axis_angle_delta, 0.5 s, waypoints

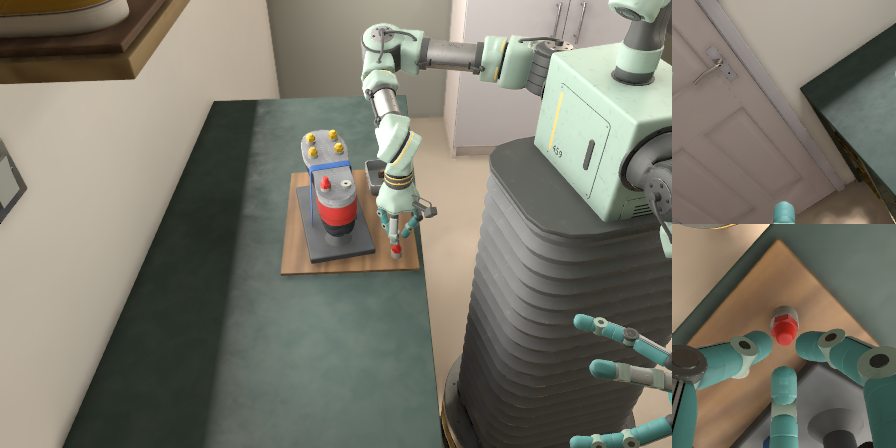R 405 -127 77, 0 -1 -100, 100 4 0, 19, tips 0 -18 147, 15 9 147, -15 9 147. L 359 477 370, 89 -45 -7, -45 -89 -2, 142, tips 0 82 147, 71 -41 147, -71 -41 147. Base. Camera 679 778 927, -11 -75 -65, -98 20 -6

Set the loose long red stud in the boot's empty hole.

right position: 0.0 0.0 -2.9; rotation: 0.74 0.68 0.00 0.5; gripper: 2.3; thumb: 0.0 -0.2 0.0; index: 0.2 0.1 0.0; middle: -0.2 0.1 0.0
left position: 0.0 0.1 0.0
base: 0.0 0.0 0.0
